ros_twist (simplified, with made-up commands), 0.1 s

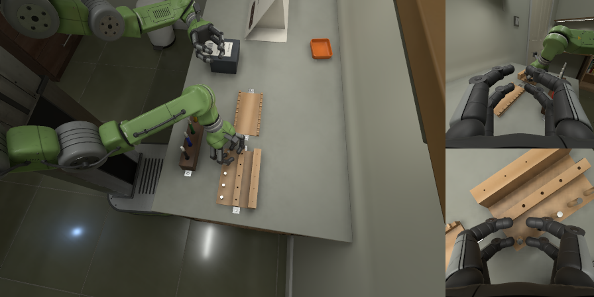R 549 -48 26, 38 -30 -88, -62 -78 0, 18, tips 18 -17 130, 18 17 130, -18 17 131, -18 -17 131. L 477 251 190, 49 -87 0, -87 -49 0, 18, tips 18 17 147, 18 -17 147, -18 -17 147, -18 17 146. Base. Camera 561 -295 716, -7 37 -93, 100 6 -5

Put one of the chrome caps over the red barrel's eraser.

right_twist: {linear: {x: 0.000, y: 0.000, z: 0.000}, angular: {x: 0.00, y: 0.00, z: 0.00}}
right_gripper: {position: 0.014}
right_thumb: {thumb_x: 0.000, thumb_y: 0.030, thumb_z: 0.000}
right_index: {index_x: 0.000, index_y: -0.030, index_z: 0.001}
right_middle: {middle_x: 0.000, middle_y: -0.035, middle_z: 0.007}
right_ring: {ring_x: 0.000, ring_y: 0.046, ring_z: -0.012}
left_twist: {linear: {x: 0.000, y: 0.000, z: 0.000}, angular: {x: 0.00, y: 0.00, z: 0.00}}
left_gripper: {position: 0.017}
left_thumb: {thumb_x: 0.000, thumb_y: 0.000, thumb_z: 0.000}
left_index: {index_x: 0.000, index_y: 0.000, index_z: 0.000}
left_middle: {middle_x: 0.000, middle_y: 0.000, middle_z: 0.000}
left_ring: {ring_x: 0.000, ring_y: 0.000, ring_z: 0.000}
cmd_vel: {linear: {x: 0.000, y: 0.000}, angular: {z: 0.00}}
